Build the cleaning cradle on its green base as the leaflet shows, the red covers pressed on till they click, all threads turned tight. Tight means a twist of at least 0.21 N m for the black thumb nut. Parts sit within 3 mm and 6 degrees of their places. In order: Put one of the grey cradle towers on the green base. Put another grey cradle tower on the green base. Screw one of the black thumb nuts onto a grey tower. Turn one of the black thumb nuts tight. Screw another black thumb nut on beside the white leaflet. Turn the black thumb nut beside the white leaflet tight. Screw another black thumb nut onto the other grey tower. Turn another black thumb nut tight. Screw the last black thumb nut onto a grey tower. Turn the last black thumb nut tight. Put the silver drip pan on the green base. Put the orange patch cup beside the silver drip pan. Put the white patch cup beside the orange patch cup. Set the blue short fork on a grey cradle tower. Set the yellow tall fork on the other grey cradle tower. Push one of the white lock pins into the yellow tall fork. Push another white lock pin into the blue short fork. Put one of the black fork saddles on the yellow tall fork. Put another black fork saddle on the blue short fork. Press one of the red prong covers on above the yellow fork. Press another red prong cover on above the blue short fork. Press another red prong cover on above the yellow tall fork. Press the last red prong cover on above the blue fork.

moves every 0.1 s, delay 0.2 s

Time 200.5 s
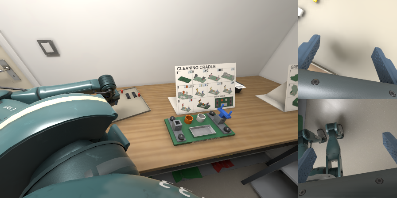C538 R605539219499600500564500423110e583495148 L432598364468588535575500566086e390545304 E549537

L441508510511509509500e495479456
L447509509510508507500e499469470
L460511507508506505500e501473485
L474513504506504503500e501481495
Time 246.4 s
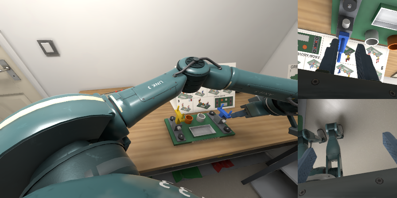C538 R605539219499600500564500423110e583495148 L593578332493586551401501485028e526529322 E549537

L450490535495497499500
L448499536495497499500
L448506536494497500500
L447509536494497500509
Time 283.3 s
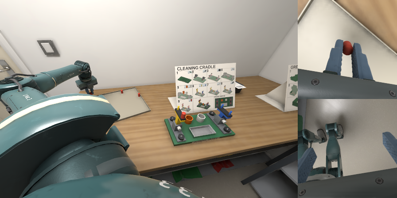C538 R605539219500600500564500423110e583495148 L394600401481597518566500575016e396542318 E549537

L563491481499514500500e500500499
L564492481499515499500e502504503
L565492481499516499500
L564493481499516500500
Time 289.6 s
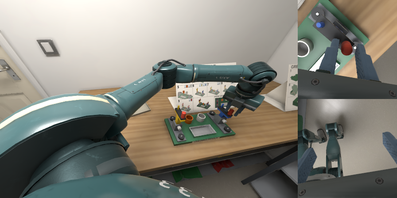C538 R605539219499600500564500423110e583495148 L595584338520597517564501423028e510537339 E549537

L494454505499490500500
L485447511498482501500
L470452520498476502500
L456464528498473502500
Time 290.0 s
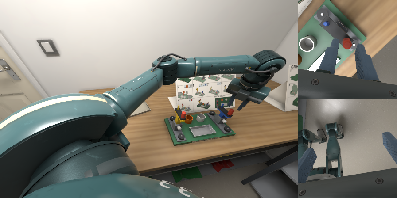C538 R605539219500600500564500423110e583495148 L594573339519597518568501427028e510531338 E549537

L447481535498470502500
L443493537497469501500
L442503537497467501500
L442508536497466501503e455503519
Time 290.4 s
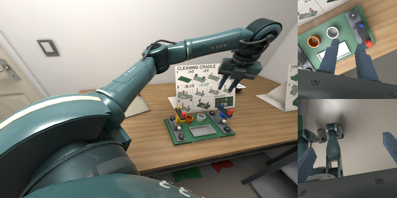C538 R605539219499600500564500423110e583495148 L578557350509597520590500457028e501524343 E549537

L443511536497466501500e456502515
L443511536496465501500
L443511536496463500500
L444510536497462499500
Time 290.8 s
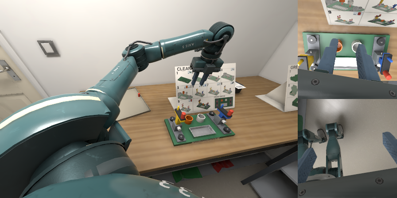C538 R605540219500600500564500423110e583496148 L553560366499598518600500505031e481526352 E549537

L444510535497463499500
L444510535497463499500
L445511535498463498500
L445511536499464498500
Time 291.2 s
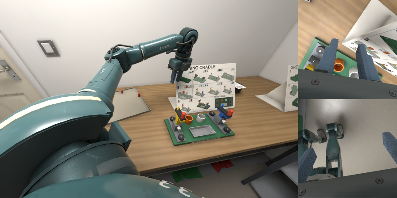C538 R605540219499600500564500423110e583496148 L530564381493599510583500556031e464529355 E549537

L446512536499465497500
L446514535499465497500
L447520534499466497500
L451527533500468497500
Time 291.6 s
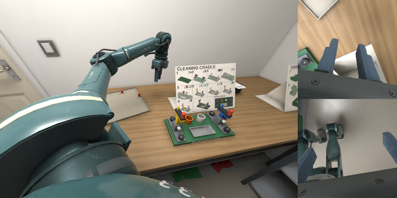C538 R605540219499600500564500423110e583496148 L507569396493600503543500590031e449533354 E549537

L456537530500469498500
L463545525500471498500
L473551518501475498500
L482553513502478498500
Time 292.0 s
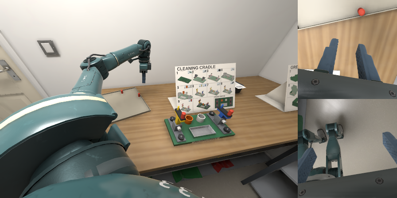C538 R605540219500600500564500423110e583496148 L486581410497600499496501600031e440538352 E549537

L491545507501483499500e497507499
L497533503501489499500e500504500
L500517501501494499500e500503500
hold
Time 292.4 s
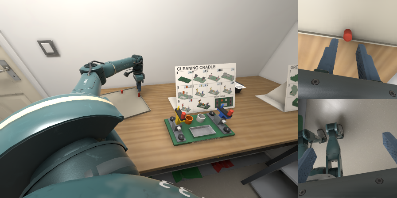C538 R605539219500600500564500423110e583496148 L477601415500600499464501593031e438542352 E549537

hold
hold
L500506499
L500512499
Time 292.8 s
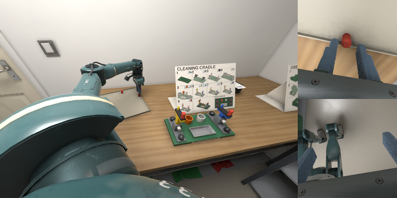C538 R605540219500600500564500423110e583496148 L477606416501600500459500591031e438543352 E549537

L500513499
L501510499
L500507499
L500504500500500500469
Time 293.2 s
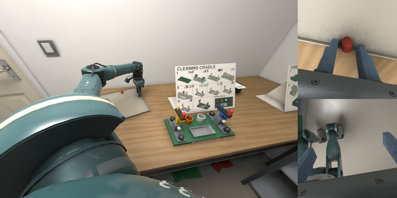C538 R605540219500600500564500423110e583496148 L477610415501600500459500591031e438544352 E549537

hold
hold
L500500500
hold
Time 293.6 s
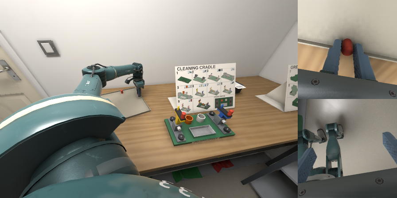C538 R605540219500600500564500423110e583496148 L477612415501600500459500591017e438545352 E549537

hold
L500498499
L502486498500503500500
L505473494500508500500
L516465479500521500500
L527464463500534500500
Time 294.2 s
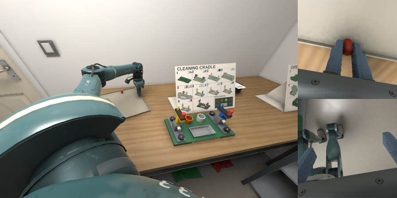C538 R605540219500600500564500423110e583496148 L477610415501600500460500592016e438544351 E549537

L533467454500544500500
L535471452499548500500
L536474452499551500500
L534477453499551500500
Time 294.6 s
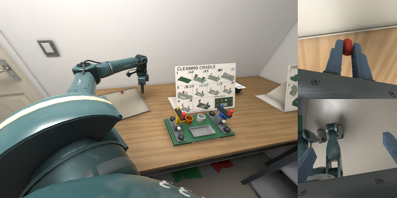C538 R605540219500600500564500423110e583496148 L487595402501600501503499600016e432541350 E549537

L533478453499552500500
L533478454499551500500e514493505
L534478455499551500500e520492507
L534479454499551500500e522491507
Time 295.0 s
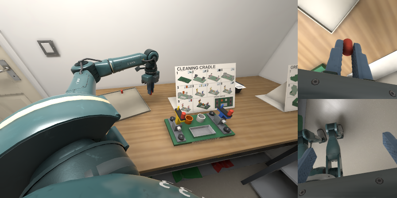C538 R605540219500600500564500423110e583496148 L501585382501600500570499572016e433540350 E549537

L535479453499551500500
L536478451499550500500
L536480451499546500500
L534484454500540500500
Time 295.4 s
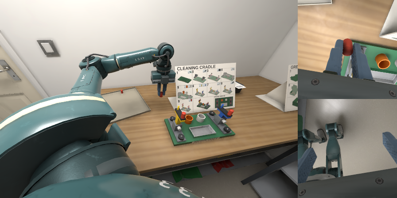C538 R605539219500600500564500423110e583495148 L515575363500600500600500505016e442536353 E549537

L526493464500529500500
L518500475499519500500
L509503487499509500500
hold
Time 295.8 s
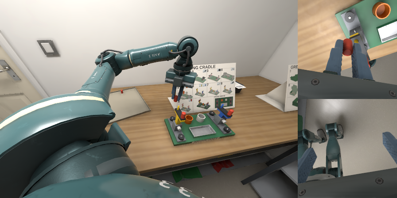C538 R605539219500600500564500423110e583495148 L529569344499600500586501450016e457533355 E549537

hold
L500500501500500500500
hold
L500500500
hold
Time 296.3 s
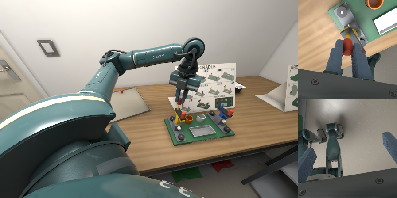C538 R605539219500600500564500423110e583495148 L531570341499600499582500442016e460533355 E549537

L500502500
L500505500
L500506500
L500506500
L500506500
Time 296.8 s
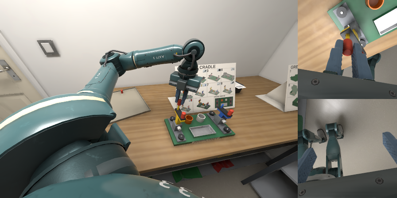C538 R605539219500600500564500423110e583495148 L531571341499600499582500442016e460533355 E549537

L500506500
L500506500
L500506500
L500506500
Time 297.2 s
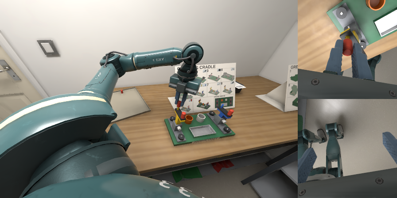C538 R605539219500600500564500423110e583495148 L531573341499600499582500442016e460534355 E549537

L500506500
L500506500
L500506500e498499500
L500506500
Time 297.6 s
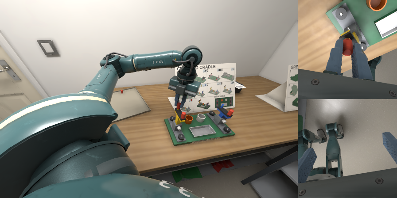C538 R605539219500600500564500423110e583495148 L531576341499600499582500442016e459535355 E549537

L500505500
hold
hold
L500505500500500500500
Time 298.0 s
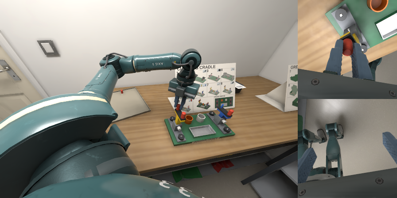C538 R605539219500600500564500423110e583496148 L531578341499600500582500443016e459536355 E549537

L500508500
L500510499
L500512499
hold
hold
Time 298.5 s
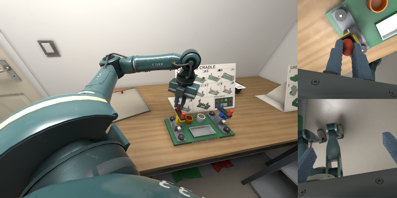C538 R605539219500600500564500423110e583496148 L531578341500600500582500443016e459536356 E549537

hold
L499513500
L499514500
hold
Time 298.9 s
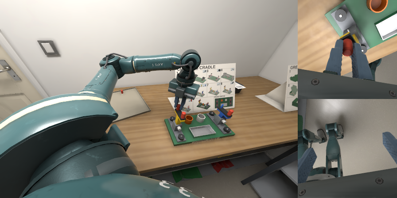C538 R605540219500600500564500423110e583496148 L531578341500600500582500443016e459536356 E549537

L500514499
hold
hold
hold
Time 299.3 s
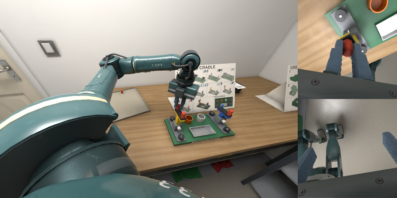C538 R605539219500600500564500423110e583496148 L531579341500600500582500443016e459536356 E549537

L499514499
L499515499
L499516499
L500515499
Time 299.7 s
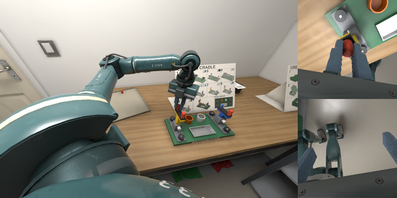C538 R605539219500600500564500423110e583496148 L531579341501600501582500443016e459536356 E549537

hold
hold
L500508500499500501500
L500503500499500501513
L500502500
